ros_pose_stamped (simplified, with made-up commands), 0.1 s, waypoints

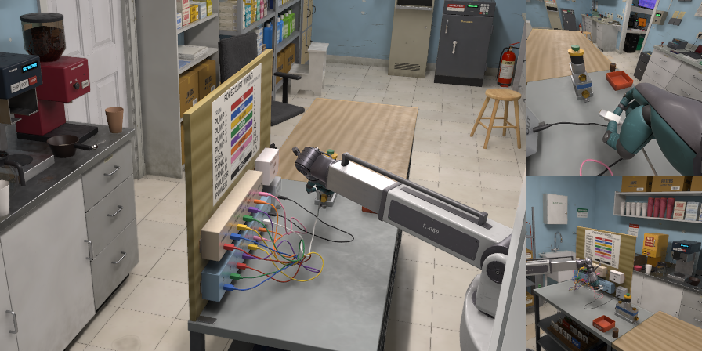R 617 -470 150, 35 -34 -87, -72 -69 -2, 0, tips 19 35 104, 19 58 104, 7 33 70, -8 29 63, -17 31 56. Base. Camera 292 1409 1028, 24 -89 -40, -96 -27 2
pose: {position: {x: 0.6174, y: -0.4703, z: 0.1496}, orientation: {x: 0.889, y: -0.384, z: 0.234, w: 0.089}}
gripper: {position: 0.0000}
thumb: {thumb_x: 0.0187, thumb_y: 0.0351, thumb_z: 0.1043}
index: {index_x: 0.0192, index_y: 0.0583, index_z: 0.1037}
middle: {middle_x: 0.0070, middle_y: 0.0327, middle_z: 0.0698}
ring: {ring_x: -0.0080, ring_y: 0.0287, ring_z: 0.0634}
little: {little_x: -0.0171, little_y: 0.0307, little_z: 0.0558}
base: {forward: 0.0000, left: 0.0000, turn_left: 0.000}

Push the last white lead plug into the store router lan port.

pose: {position: {x: 0.6391, y: -0.4822, z: 0.1598}, orientation: {x: 0.903, y: -0.345, z: 0.244, w: 0.078}}
thumb: {thumb_x: 0.0207, thumb_y: 0.0526, thumb_z: 0.0919}
index: {index_x: 0.0229, index_y: 0.0416, index_z: 0.0915}
middle: {middle_x: 0.0069, middle_y: 0.0324, middle_z: 0.0704}
ring: {ring_x: -0.0080, ring_y: 0.0283, ring_z: 0.0638}
little: {little_x: -0.0167, little_y: 0.0308, little_z: 0.0558}
base: {forward: 0.0002, left: -0.0007, turn_left: 0.000}
